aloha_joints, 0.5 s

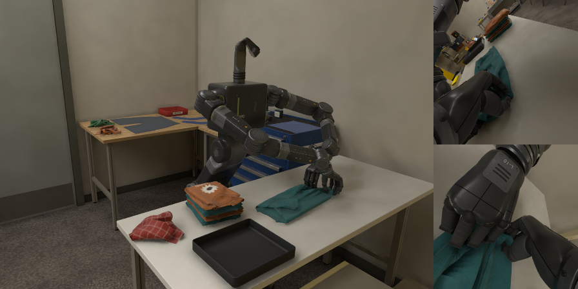R joints 64 -9 -85 46 89 -48 -42, 468 192 814, 0 0 -100, 5 100 0, 4, tips 16 43 119, 21 60 123, 4 63 124, -13 63 122, -28 65 110. L joints 59 59 -90 101 112 -41 -70, 365 186 815, 1 -11 -99, -3 99 -11, 2, tips 16 -44 120, 21 -60 123, 4 -62 123, -13 -62 122, -28 -64 109. Torso joints 342. Base. Camera 1303 -1109 1482, -77 57 -29, 59 80 2
[1.030, 1.035, -1.576, 1.756, 1.956, -0.707, -1.223, 0.02, 0.016, -0.044, 0.120, 0.021, -0.060, 0.123, 0.004, -0.062, 0.123, -0.013, -0.062, 0.122, -0.028, -0.064, 0.109, 1.115, -0.163, -1.490, 0.796, 1.555, -0.830, -0.734, 0.04, 0.016, 0.043, 0.119, 0.021, 0.060, 0.123, 0.004, 0.063, 0.124, -0.013, 0.063, 0.122, -0.028, 0.065, 0.110, 0.342, 0.000, 0.000, 0.000]

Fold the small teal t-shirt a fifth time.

[1.033, 1.018, -1.586, 1.756, 1.932, -0.700, -1.192, 0.00, 0.017, -0.049, 0.118, 0.021, -0.054, 0.122, 0.004, -0.059, 0.123, -0.013, -0.059, 0.122, -0.027, -0.061, 0.109, 1.112, -0.136, -1.490, 0.829, 1.549, -0.831, -0.724, 0.00, 0.017, 0.049, 0.119, 0.020, 0.054, 0.122, 0.004, 0.058, 0.123, -0.013, 0.058, 0.121, -0.027, 0.060, 0.110, 0.342, 0.000, 0.000, 0.000]
